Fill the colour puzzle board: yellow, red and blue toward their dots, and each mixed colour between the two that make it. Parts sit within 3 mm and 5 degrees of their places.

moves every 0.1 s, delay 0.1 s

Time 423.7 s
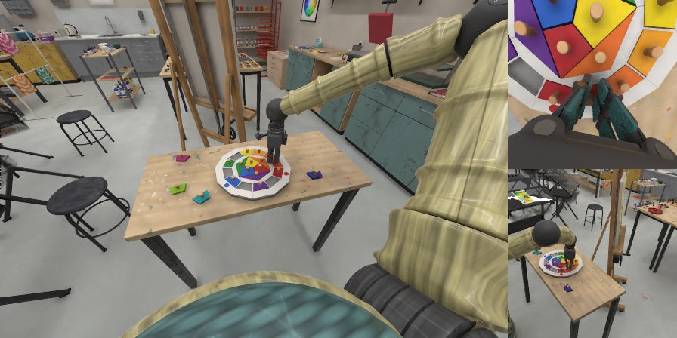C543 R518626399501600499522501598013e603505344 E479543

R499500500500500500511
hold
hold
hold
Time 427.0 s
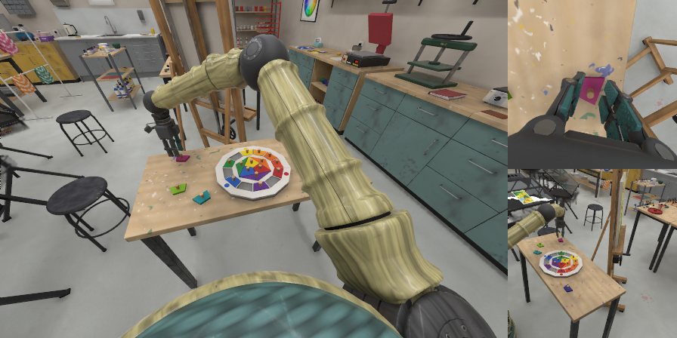C543 R401624412501600500502500600036e502525363 E479543

hold
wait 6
R501507500
R501514500
R501515500
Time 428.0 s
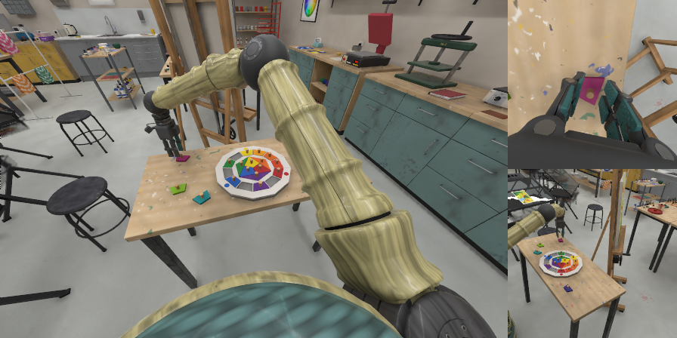C543 R401625413500600500502500600036e502525364 E479543

R500510500
hold
R500501500
R500500500500500500464
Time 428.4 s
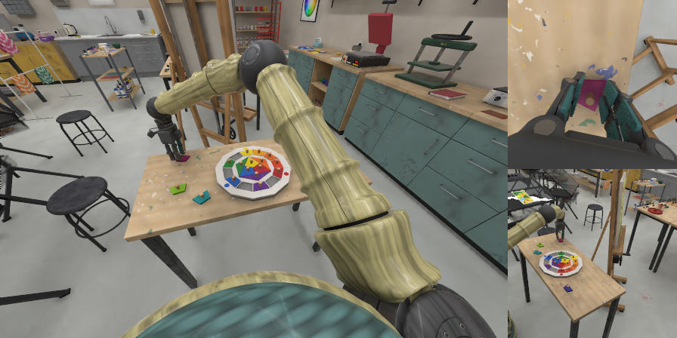C543 R402630413501600500502500600036e502527364 E479543

hold
hold
hold
hold
